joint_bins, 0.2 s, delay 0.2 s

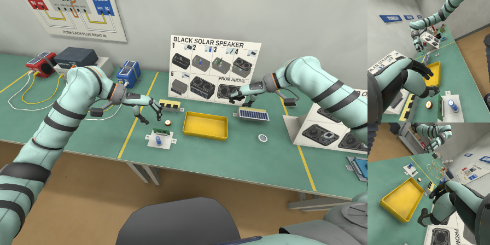R joints 34 73 -19 104 130 -76 -27, 471 -283 161, 8 14 -99, 32 94 15, 18, tips 14 17 90, 14 60 91, 5 37 62. L joints 49 35 -24 105 121 -98 11, 430 46 178, -24 -26 -93, -18 96 -22, 29, tips 13 -19 104, 20 -60 106, 5 -61 105. Torso joints 237. Base. Head -8 47. Camera 139 -13 552, 57 -10 -81, -15 -99 2

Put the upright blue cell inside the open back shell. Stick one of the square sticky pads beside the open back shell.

151 105 109 115 113 127 143 60 128 128 128 128 128 128 128 128 128 130 124 125 126 129 116 118 96 128 128 128 128 128 128 128 128 128 128 128 128 128 128 128
